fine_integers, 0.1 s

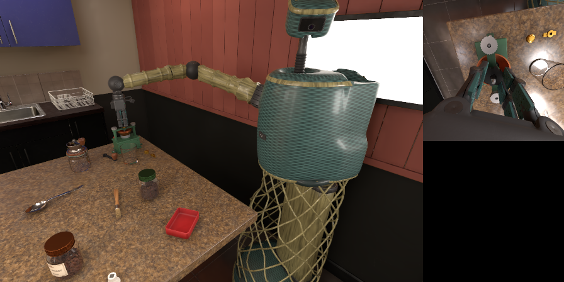R 827 -555 173, 0 0 -100, 2 100 0, 32. Base. Camera 730 838 637, -29 -86 -41, -95 32 0
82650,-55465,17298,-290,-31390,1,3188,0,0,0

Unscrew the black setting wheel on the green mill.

82635,-55479,17320,-427,-31385,-12,4688,3,0,1
